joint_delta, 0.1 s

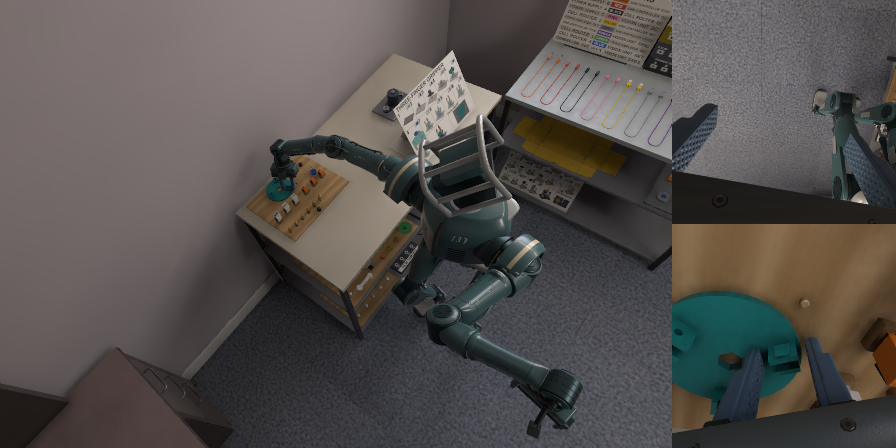R joints 55 82 -94 28 -41 73 73, 271 -750 30, 20 18 -96, -66 75 0, 37. L joints 104 -7 62 100 69 115 79, 314 475 379, 0 0 -100, 0 -100 0, 110. Torso joints 372. Base. Camera 643 386 1548, -23 -47 -85, -75 64 -15

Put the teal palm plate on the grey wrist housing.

R500500500500500500500477 B500500500
